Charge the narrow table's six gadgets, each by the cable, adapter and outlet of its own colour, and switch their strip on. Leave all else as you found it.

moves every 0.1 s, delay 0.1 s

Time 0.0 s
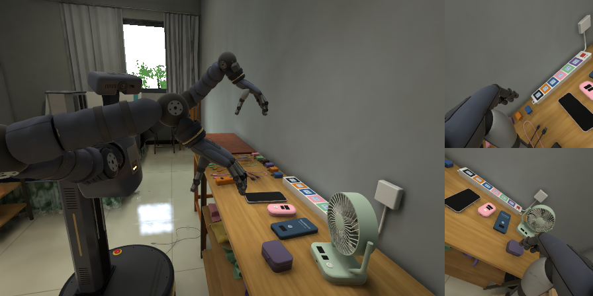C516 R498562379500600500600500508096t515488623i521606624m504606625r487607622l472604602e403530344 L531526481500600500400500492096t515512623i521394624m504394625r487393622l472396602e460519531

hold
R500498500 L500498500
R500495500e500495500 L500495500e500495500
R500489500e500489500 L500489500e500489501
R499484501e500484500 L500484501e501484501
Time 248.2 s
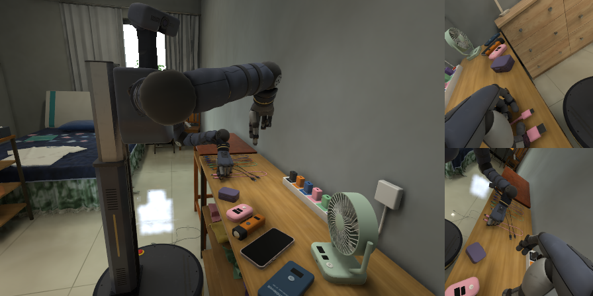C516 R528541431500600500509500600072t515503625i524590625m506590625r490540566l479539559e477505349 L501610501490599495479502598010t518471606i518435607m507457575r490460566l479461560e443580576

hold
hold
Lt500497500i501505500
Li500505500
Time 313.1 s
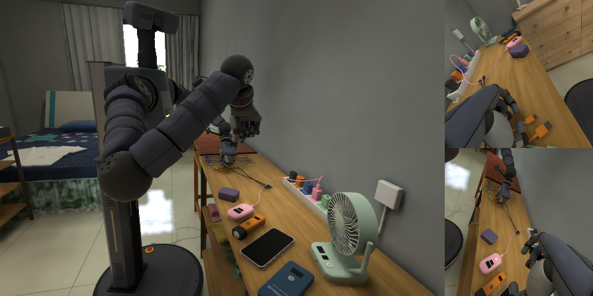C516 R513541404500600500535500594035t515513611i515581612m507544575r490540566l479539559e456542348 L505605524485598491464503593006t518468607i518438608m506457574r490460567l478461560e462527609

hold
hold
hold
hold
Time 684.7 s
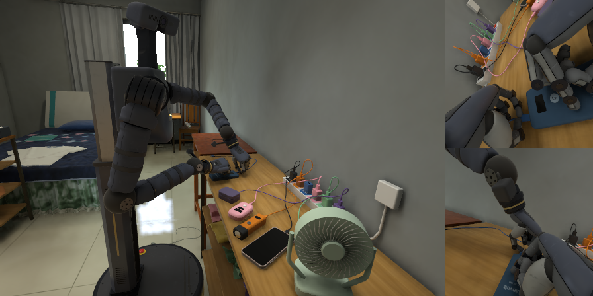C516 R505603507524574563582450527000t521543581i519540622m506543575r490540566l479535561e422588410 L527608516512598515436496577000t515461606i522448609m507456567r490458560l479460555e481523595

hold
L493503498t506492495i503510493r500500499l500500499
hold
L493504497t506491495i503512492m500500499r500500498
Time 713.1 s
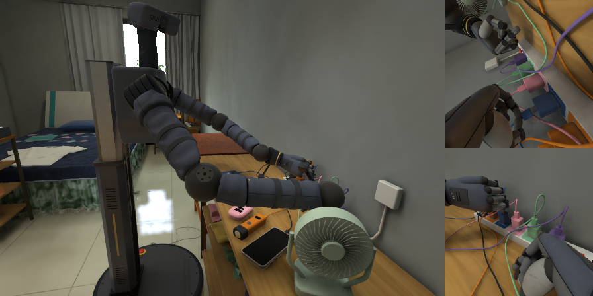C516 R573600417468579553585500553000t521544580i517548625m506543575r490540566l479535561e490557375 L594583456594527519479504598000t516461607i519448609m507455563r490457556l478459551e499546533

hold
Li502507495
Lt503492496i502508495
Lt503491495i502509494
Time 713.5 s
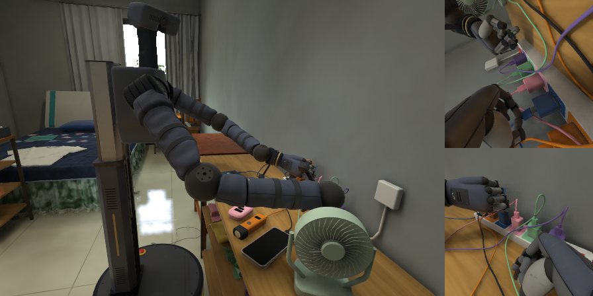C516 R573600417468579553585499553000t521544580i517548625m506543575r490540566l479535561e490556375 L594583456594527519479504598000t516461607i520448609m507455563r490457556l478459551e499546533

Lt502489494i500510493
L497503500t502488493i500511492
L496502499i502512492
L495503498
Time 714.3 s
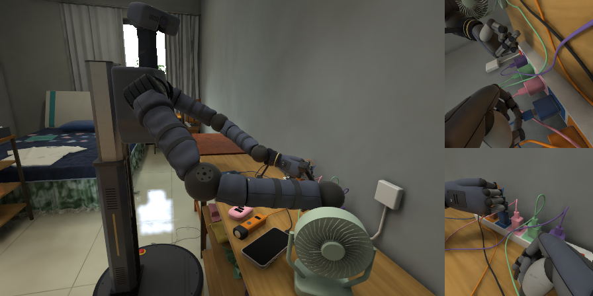C516 R572600417468579553585499553000t521544580i517548625m506543575r490540566l479535561e490556376 L592583455595527519479504598000t515461607i519448609m507455563r490457556l478459551e499547533

L499505500
L499507500
L500509500500500500500
L500509500
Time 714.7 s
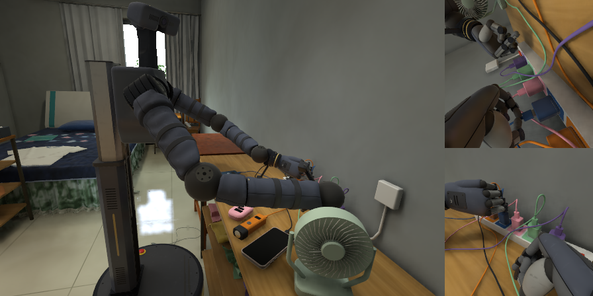C516 R572600417468579553585499553000t521544580i517548625m506543575r490540566l479535561e490557376 L592584455595526519479504598000t515461607i519448609m507455563r490457556l478459551e499547533

L500510500
L500511501
L500512501
L501513501
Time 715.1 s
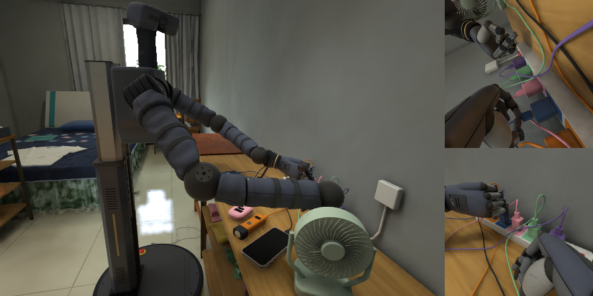C516 R572600417468579553585499553000t521544580i517548625m506543575r490540566l479535561e490556375 L592585455595526519479504598000t514461607i519447610m507455563r490457556l478459551e498548532

hold
hold
hold
L500506501
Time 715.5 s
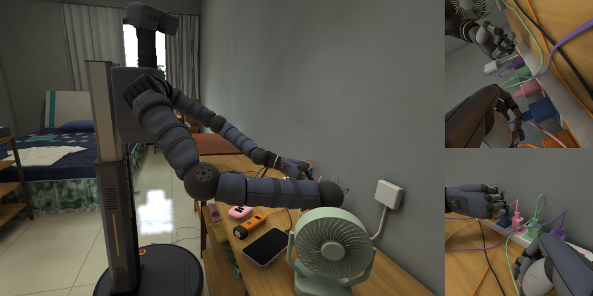C516 R572600417468579553585499553000t521544580i517548625m506543575r490540566l479535561e490557376 L592586455595526519479504598000t514461607i519447609m507455563r490457556l478459551e498549531

L500503501500500500500t504494496i501505494m500500502r500501502l500501501
L500501501t503505499i499492497m500501507r500504504l501502506
L500499500t502514501i498483498m500500507r500502508l501502505
Lt501516501i498482500m500501505r500501507l500501504
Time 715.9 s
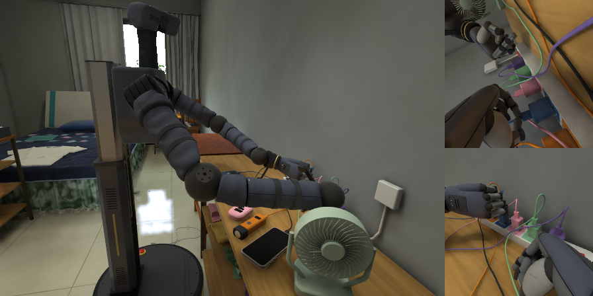C516 R573600417468579553585500553000t521544580i517548625m506543575r490540566l479535561e490557375 L592586455595526519479504598000t516462605i519444607m507456567r490459559l479460554e498549532

Lt501514501m500500502r500500505l500500502
Lt501506499i500496500m500500505l500500502
L499499500t500501500r500500502
L495498499i500501500l500500502
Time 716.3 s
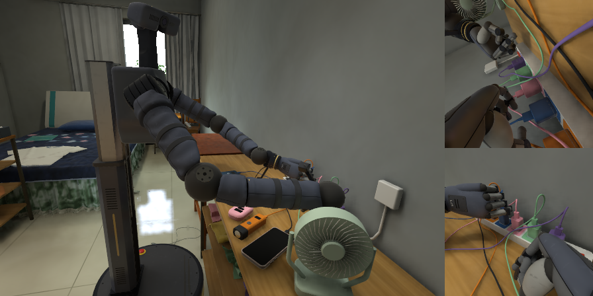C516 R573600417468579553585500553000t521544580i517548625m506543575r490540566l479535561e490556375 L592585455595526519479504598020t517477606i517429607m507456573r490460565l479461558e498549532

L490496499
L488495499
L487495498
L485495497
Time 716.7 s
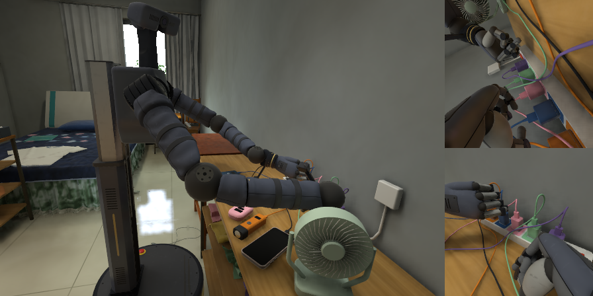C516 R573600417468579553585500553000t521544580i517548625m506543575r490540566l479535561e490556375 L587583454595526519480504598019t516477607i517430608m507456574r490460566l478461559e498549535

L483494497e497507507
L481491497500499502500
L481489496499499504500
L485487497498500508500
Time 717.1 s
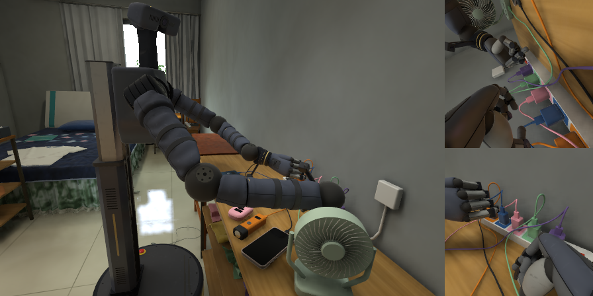C516 R573600417468579553585500553000t521544580i517548625m506543575r490540566l479535561e490557375 L579580452594529519479504598019t516477607i517430608m507456574r490460566l478461559e497550538

L490488499498500512500
L493488499498500513500
L494489498497500514500
L494488499497500514500
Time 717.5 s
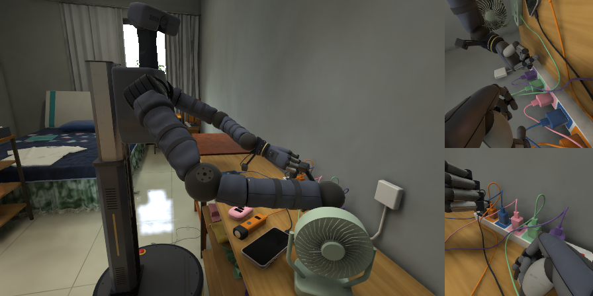C516 R573600417468579553585500553000t521544580i517548625m506543575r490540566l479535561e490557375 L576576452588543518478504598019t516477607i517430608m507456574r490460566l478461559e500545540

L494488499497500513500
L493488499497500513500
L493489499498500514500
L494489499498500513500
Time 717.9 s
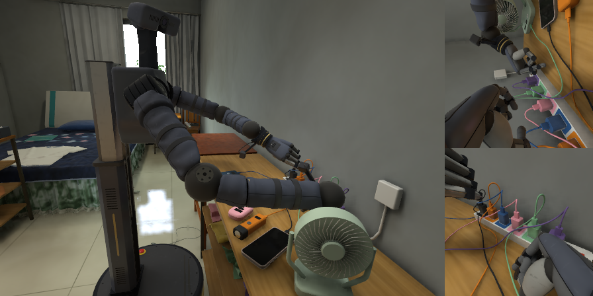C516 R573600417468579553585500553000t521544580i517548625m506543575r490540566l479535561e490557375 L572572451578561516478504597019t516477607i517430608m507456574r490460566l478461559e503537542

L495491499498500510500
L497495500499500506500
hold
hold
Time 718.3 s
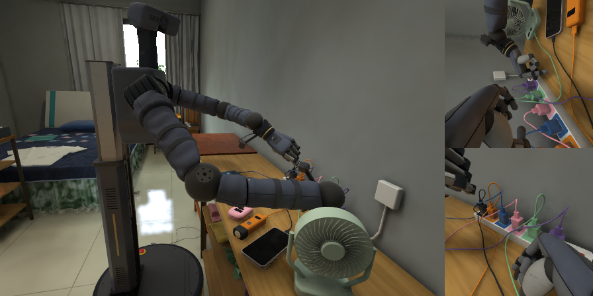C516 R573600417468579553585500553000t521544580i517548625m506543575r490540566l479535561e490557375 L570569450570570514477503597019t516477607i517430608m507456574r490460566l478461559e504532542

hold
R500493496498503497500 L488492509499499502500t499508501i499492501e500495513
R501486492496506493500 L476484518499499504500t498513508i498487509e500490524
R500481490494507490500 L468477524498499504500i498487509
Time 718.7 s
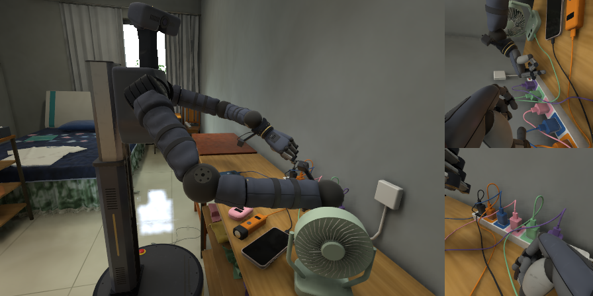C516 R573597415474582552587497549000t521544580i517548625m506543575r490540566l479535561e487556372 L566566454568572514477503597028t516483609i516423610m507456574r490460566l478461559e504530547

R500481490494507490500 L465476525498499505500i499493506
R501481490495507490500 L465478528499498506500t500503502
R502483490495508490500 L467480531499498507500t499502501
R503486490495508490500 L470482536498498507500t500501501
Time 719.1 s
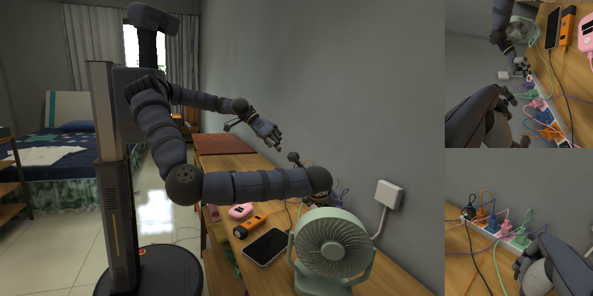C516 R574590410492588546591487540000t521544580i517548625m506543575r490540566l479535561e479553364 L551557465562578513474504597039t515490615i515416616m507456574r490460566l478461559e502526561

R505489491495507491500 L472484540497498508500
R508493492495507491500 L475488543498497509500t501500500e483490542
R511497492495507491500 L479491545498497509500e480490540
R512499493495506491500 L481493545498497510500e476492542
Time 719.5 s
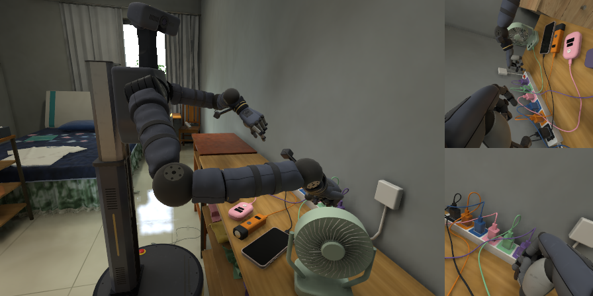C516 R578587406509591540592477532000t521544580i517548625m506543575r490540566l479535561e475552361 L540552483552585512471505595040t515491615i515416616m507456574r490460566l478461559e494523578

R513500493495506491500 L481494546497498510500e472492540
R513501493495507491500 L481493546497498510500
R512501493495507491500 L480493547497497510500
R512501493495507491500 L480493546498497510500
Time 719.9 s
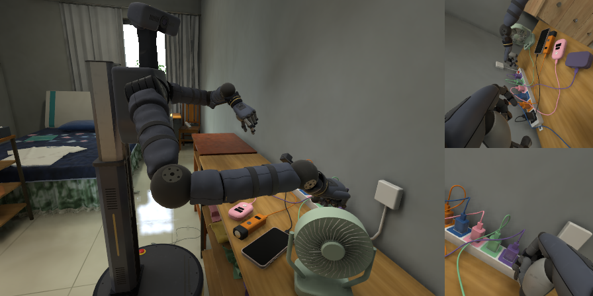C516 R584587403523592532591468526000t521544580i517548625m506543575r490540566l479535561e474553361 L532550500541591510467505594040t515491615i515416616m507456574r490460566l478461559e485521591

R513501493495507491500 L481494546498497509500
R513501493495507491500 L482494546497498509500
R513501492494507491500 L481494546497498510500
R513501492494507491500 L481493546498498510500
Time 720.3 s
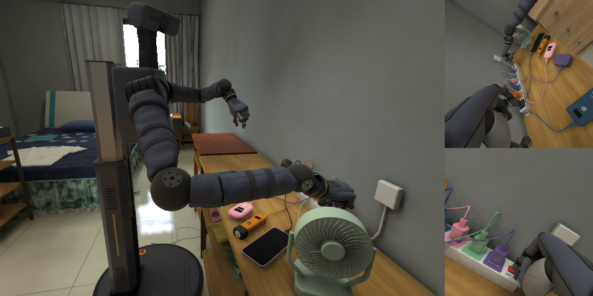C516 R591587399539589521588457519000t521544580i517548625m506543575r490540566l479535561e474556363 L522547522526596506463504593040t515491615i515416616m507456574r490460566l478461559e463517609

R513502493495507492500 L481493546498497510500
R514504494495506492500 L482494545497497510500
R516506494495506492500 L482494545497498509500
R516510497497504495500 L481494546498498509500
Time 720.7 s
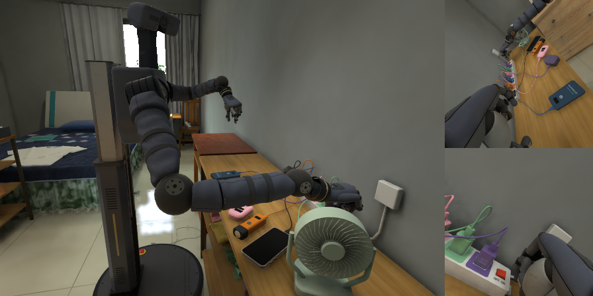C516 R598588396551585511584448514000t521544580i517548625m506543575r490540566l479535561e475563370 L513544541513599503459503591040t515491615i515416616m507456574r490460566l478461559e443515616

R513513500499502498500 L481494545498497509500
R508509501 L484495539498497509500
L487496531498498507500
L493498518499500504500
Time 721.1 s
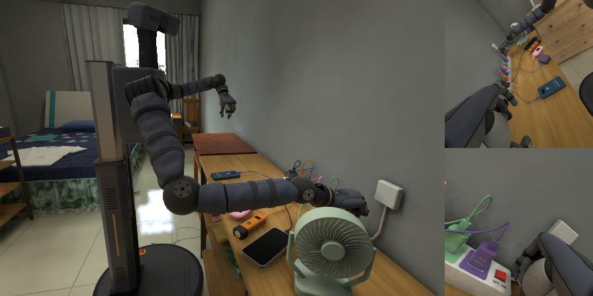C516 R601592396553584509583446513000t521544580i517548625m506543575r490540566l479535561e478565373 L505542558501600500456501590040t515491615i515416616m507456574r490460566l478461559e429512618

hold
hold
hold
hold
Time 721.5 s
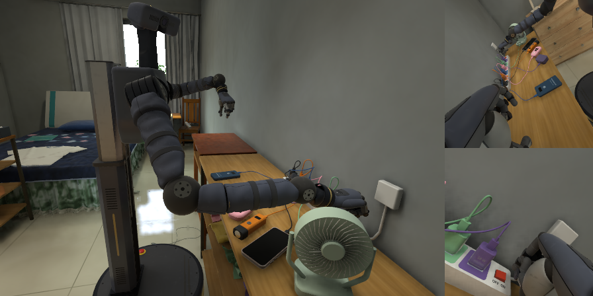C516 R601592396553584509583446513000t521544580i517548625m506543575r490540566l479535561e478565373 L505542559500600499456501590040t515491615i515416616m507456574r490460566l478461559e429512618

hold
R500507501
R500515501
R500515501 L500500500
R500511499
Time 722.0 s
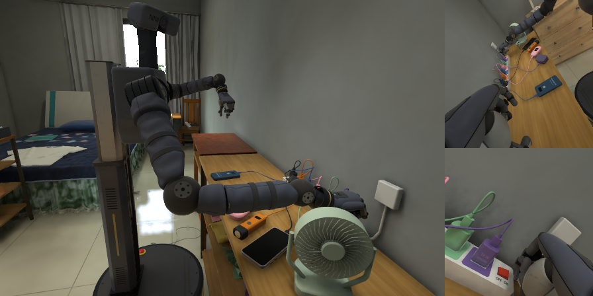C516 R601596397553584509583446513000t521544580i517548625m506543575r490540566l479535561e478566374 L505542559500600500456500590040t515491615i515416616m507456574r490460566l478461559e429512618

R500508499500500499500
R500507498
R500506499
hold
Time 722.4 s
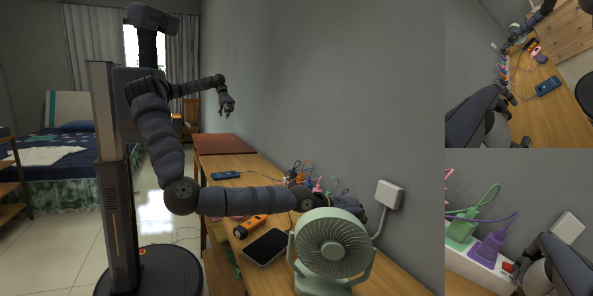C516 R601599396554584509583445513000t521544580i517549625m506543575r490540566l479535561e478566374 L504542560500600500456501590040t515491615i515416616m507456574r490460566l478461559e429512618

hold
hold
R497491500l499503498
R493479501
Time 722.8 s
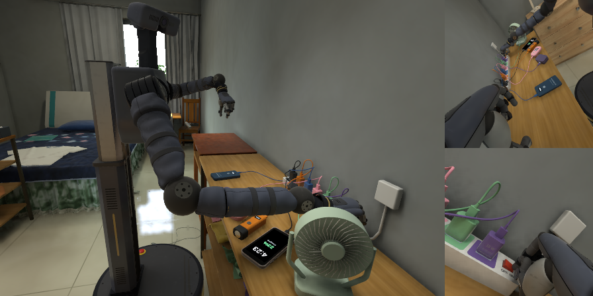C516 R601598396554584509583446513000t521544580i517548625m506543575r490540566l479535560e477566374 L505542559500600500456500590040t515491615i515416616m507456574r490460566l478461559e429512618

R487470504499498501500l499503498
R479468508499496503500l499502501
R473468512498494504500
R470470516498492505500
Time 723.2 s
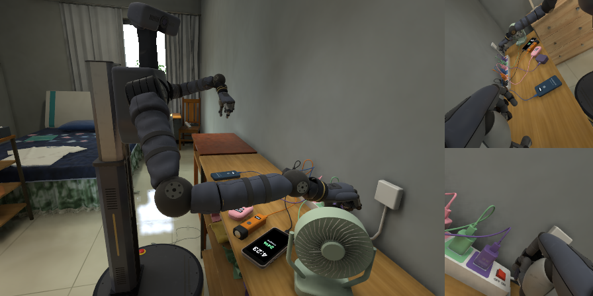C516 R594587399551585510584448517000t521544580i517548625m506543575r490540566l478538559e473564370 L505542559500600500456500590040t515491615i515416616m507456574r490460566l478461559e429512618

R469471517498492505500
R469472519498492505500
R470474524498491506500
R471476529498491506500
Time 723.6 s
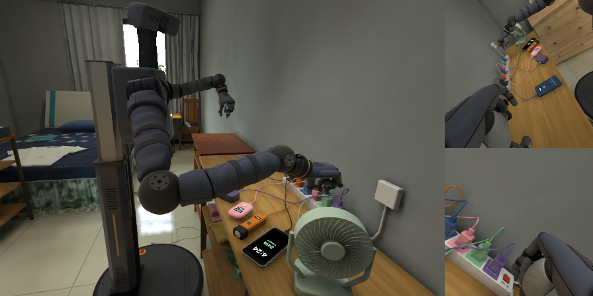C516 R579573408543590512584456530000t521544580i517548625m506543575r490540566l478539560e468554359 L505542559500600500456500590040t515491615i515416616m507456574r490460566l478461559e429512618

R474481533497491506500
R477484536497490506500
R478485538498490506500
R478486538498491506500
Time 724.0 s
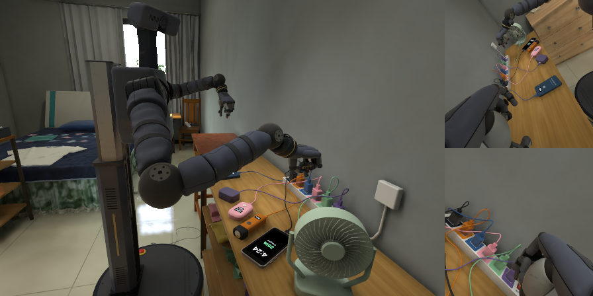C516 R569567421534593513583463542000t521544580i517548625m506543575r490540566l478539560e470551358 L505542559500600500456500590040t515491615i515416616m507456574r490460566l478461559e429512618

R478487539498491506500
R478487539498491505500
R478486539498491505500
R479486539497491506500
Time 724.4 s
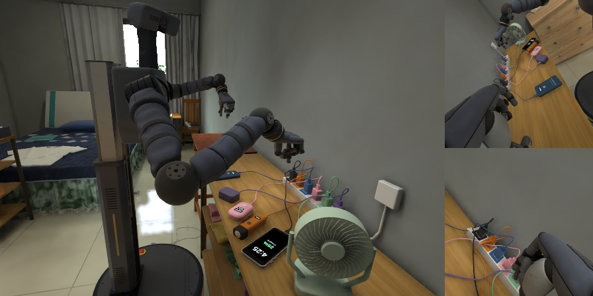C516 R559561437525596514579471554000t521544580i517548625m506543575r490540566l478539560e477551361 L505542559500600500456500590040t515491615i515416616m507456574r490460566l478461559e429512618

R479487539497491506500
R479487538498491505500
R481488533498492505500
R485491527498494504500
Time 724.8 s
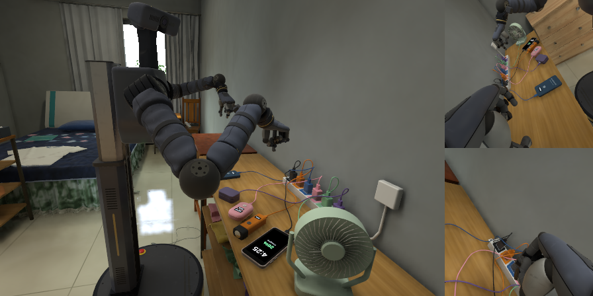C516 R550555454516598513573480565000t521544580i517548625m506543575r490540566l478539560e488552369 L505542559500600500456500590040t515491615i515416616m507456574r490460566l478461559e429512618

R492495515499496502500
R497498505
hold
hold
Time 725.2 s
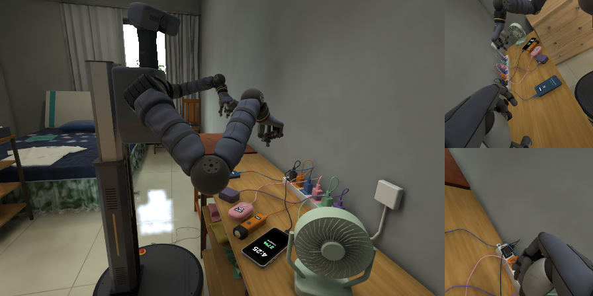C516 R546554459513599511571483569000t521544580i517548625m506543575r490540566l478539560e494552375 L505542559500600500456500590040t515491615i515416616m507456574r490460566l478461559e429512618

hold
hold
hold
hold
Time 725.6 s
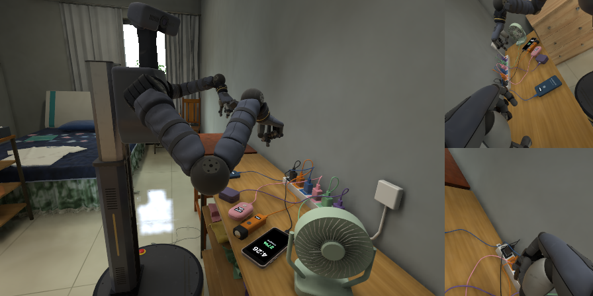C516 R546554459513599512571483568000t521544580i517548625m506543575r490540566l478539560e494552375 L505542559500600500456500590040t515491615i515416616m507456574r490460566l478461559e429512618

hold
hold
hold
hold
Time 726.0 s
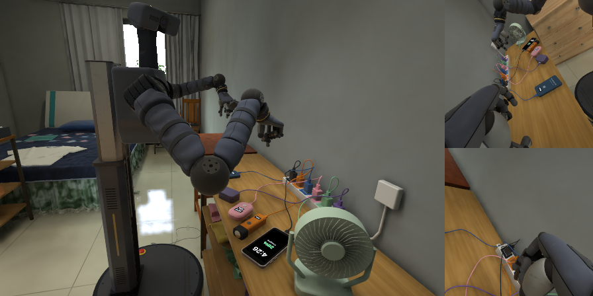C516 R546554459513599512571483568000t521544580i517548625m506543575r490540566l478539560e494552375 L505542559500600500456500590040t515491615i515416616m507456574r490460566l478461559e429512618

hold
hold
hold
hold
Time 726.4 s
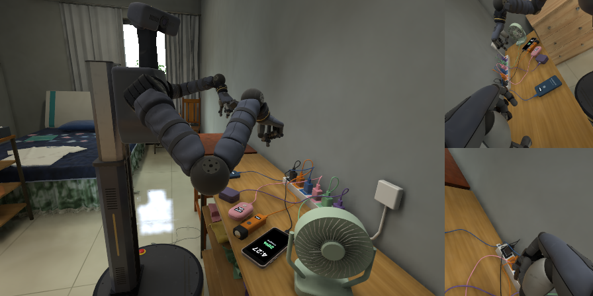C516 R546554459513599512571483568000t521544580i517548625m506543575r490540566l478539560e494552375 L505542559500600500456500590040t515491615i515416616m507456574r490460566l478461559e429512618

done
